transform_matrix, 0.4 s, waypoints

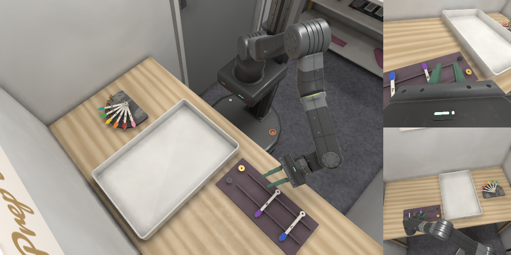R 483 439 948, 73 -41 -55, -36 -91 19, 28. Base. Camera 834 492 1864, -29 -39 -87, -73 68 -7
matrix: 0.576 -0.365 0.732 0.483 -0.057 -0.911 -0.409 0.439 0.815 0.194 -0.545 0.948; gripper: 0.028
base: 0.000 0.000 0.000

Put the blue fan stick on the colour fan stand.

matrix: 0.520 -0.391 0.759 0.453 -0.183 -0.919 -0.348 0.580 0.834 0.042 -0.550 0.925
